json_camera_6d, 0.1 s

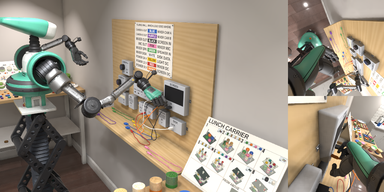R 106 60 1657, 40 84 37, 51 14 -85, 26, tips 16 19 107, 16 76 107, 6 44 74, -10 40 66, -21 40 59. L -416 -263 2102, 78 36 -51, 6 -85 -52, 20, tips 15 -29 124, 21 -64 125, 4 -65 125, -12 -65 122, -28 -67 109. Base. Camera 737, 1 -96 -28
{"right": {"position": [0.106, 0.060, 1.657], "rotation": [0.761, -0.531, 0.374, 0.512, 0.136, -0.848], "gripper": 0.026, "thumb": [0.016, 0.019, 0.107], "index": [0.016, 0.076, 0.107], "middle": [0.006, 0.044, 0.074], "ring": [-0.010, 0.040, 0.066], "little": [-0.021, 0.040, 0.059]}, "left": {"position": [-0.416, -0.263, 2.102], "rotation": [0.622, -0.379, 0.686, 0.056, -0.851, -0.521], "gripper": 0.020, "thumb": [0.015, -0.029, 0.124], "index": [0.021, -0.064, 0.125], "middle": [0.004, -0.065, 0.125], "ring": [-0.012, -0.065, 0.122], "little": [-0.028, -0.067, 0.109]}, "base": [0.000, 0.000, 0.000]}

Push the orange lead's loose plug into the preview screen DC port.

{"right": {"position": [0.104, 0.059, 1.653], "rotation": [0.763, -0.529, 0.372, 0.511, 0.140, -0.848], "gripper": 0.028, "thumb": [0.016, 0.019, 0.107], "index": [0.016, 0.079, 0.108], "middle": [0.006, 0.044, 0.073], "ring": [-0.010, 0.040, 0.066], "little": [-0.021, 0.040, 0.059]}, "left": {"position": [-0.415, -0.263, 2.101], "rotation": [0.622, -0.378, 0.686, 0.058, -0.851, -0.522], "gripper": 0.020, "thumb": [0.015, -0.029, 0.124], "index": [0.021, -0.064, 0.125], "middle": [0.004, -0.065, 0.125], "ring": [-0.012, -0.065, 0.122], "little": [-0.028, -0.067, 0.109]}, "base": [0.000, 0.000, 0.000]}
